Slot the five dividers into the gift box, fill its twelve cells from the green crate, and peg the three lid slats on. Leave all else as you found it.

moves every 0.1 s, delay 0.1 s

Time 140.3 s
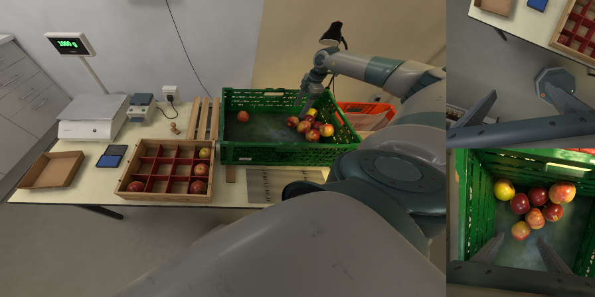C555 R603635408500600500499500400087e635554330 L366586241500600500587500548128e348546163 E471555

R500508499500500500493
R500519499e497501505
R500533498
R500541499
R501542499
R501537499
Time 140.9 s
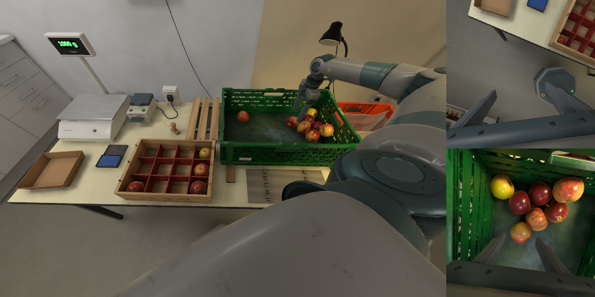C555 R603644408500600500499500400080e634555331 L366586241500600500587500548128e348546163 E471555

R500528499
R500520499
R500511499
R500505499
hold
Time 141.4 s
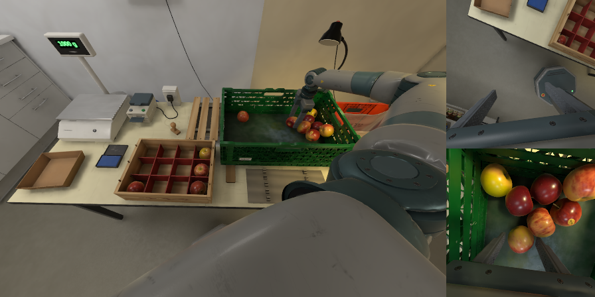C555 R604656408500600500498500400080e632558333 L366586241500600500587500548128e348546163 E471555

R500500499500500500493
R500499499
R500499499500500500493
hold
R500498499500500500493
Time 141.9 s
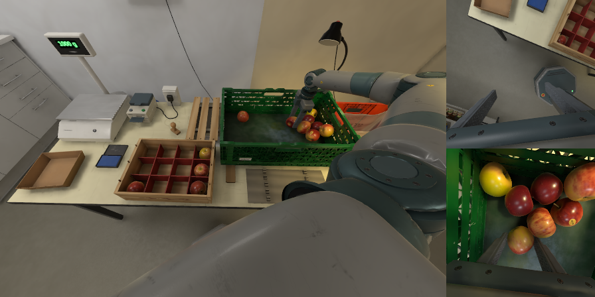C555 R604657408500600500498500400069e632559334 L366586241500600500587500549128e348546163 E471555

hold
R500498499500500500493
R500498499500500500504
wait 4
R500487499
R500473499
R500456499
R499443499
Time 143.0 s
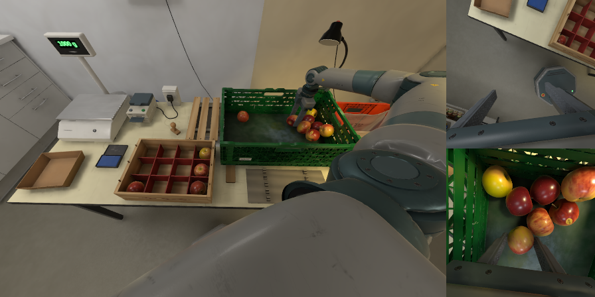C555 R603652408500600500499500400069e632558333 L366586241500600500587500548128e348546163 E471555

R498434498
R492432496500501500500
R478441490500503500500
R460455484500505501500
R445469478500506501500
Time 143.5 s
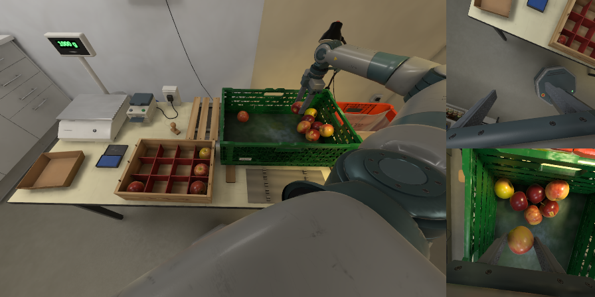C555 R599628406500600500497500400069e635553329 L366586241500600500587500548128e348546163 E471555

R437479475499507502500
R433484473499507502500
R432487473499507502500e487499517
R432487473499508502500e483499520
R432487473499508502500e480499522
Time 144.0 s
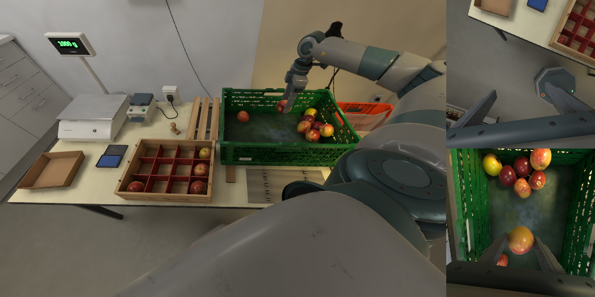C555 R574620397498600500487500401069e633552333 L366586241500600500587500548128e348546163 E471555

R432487473499508502500e478499524
R432487473500507502500e475501525
R432487473500507503500e471501527
R432487473500507502500
R432487473499508502500
